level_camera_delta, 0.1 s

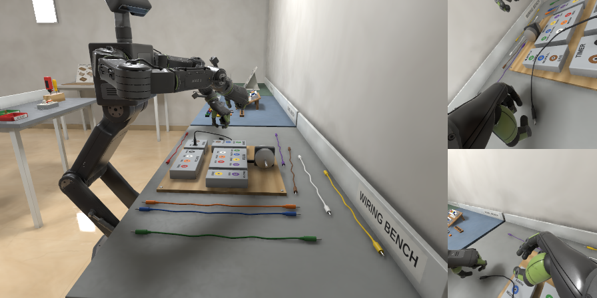R 44 201 1123, -13 72 68, 97 -5 23, 22, tips 15 28 124, 24 65 126, 6 65 125, -10 40 66, -22 39 59. L -17 359 1336, 0 100 0, -81 0 59, 11, tips 17 -29 107, 18 -66 108, 6 -43 75, -10 -40 67, -22 -39 60. Base. Camera 407, 0 33 94, 100 0 0

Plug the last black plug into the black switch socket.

R500500500500500500501t500500500i500500500m500500500r500500500l500500500 L499501502500481500499t500500499i500500500m500500500r500500500l500500500 B500500500
